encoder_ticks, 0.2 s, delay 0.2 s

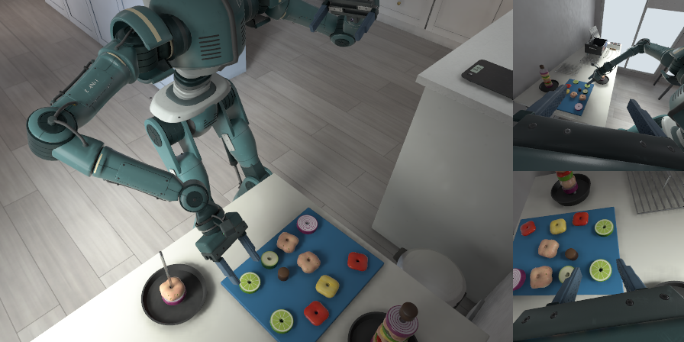R joints 82 72 -110 106 -140 34 59, 523 -369 76, 66 4 -75, 7 -100 1, 64. L joints 55 40 -16 116 -71 79 -24, 403 98 436, 11 -93 -36, -99 -7 -12, 110. Torso joints 417. Base. Camera 829 -681 853, -45 52 -72, 75 66 0
2976,2872,796,3249,453,2434,2719,64,2672,2499,1868,3371,1237,2951,1771,110,417,0,0,2048

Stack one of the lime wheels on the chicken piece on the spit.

2971,2878,798,3256,442,2436,2729,64,2672,2498,1868,3371,1237,2952,1771,110,417,0,0,2048
